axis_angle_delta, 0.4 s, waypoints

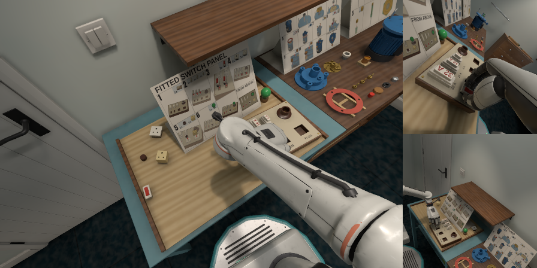R 451 -134 75, 0 -5 -100, 0 -100 5, 18, tips 21 48 176, 34 87 177, 9 87 177, -14 61 79, -31 59 72. Base. Camera 262 146 701, 49 -17 -85, -46 -89 -9

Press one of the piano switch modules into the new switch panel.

position: 0.0 -0.1 -0.3; rotation: 0.91 -0.19 0.36 0.1; gripper: 0.4; thumb: 0.0 0.3 -0.1; index: -0.1 -0.1 0.0; middle: 0.0 -0.1 -0.1; ring: 0.0 0.0 0.0; little: 0.1 0.0 0.0
base: 0.0 0.0 0.0
